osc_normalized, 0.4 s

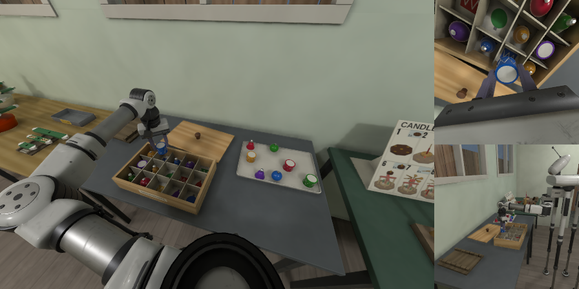R 695 296 123, -1 0 -100, -47 88 0, 44. Base. Camera 252 7 582, 71 5 -70, 8 -100 0

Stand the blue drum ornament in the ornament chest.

[-0.003, 0.041, -0.046, 0.009, 0.002, 0.006, 0.25, 0.000, 0.000, 0.000]
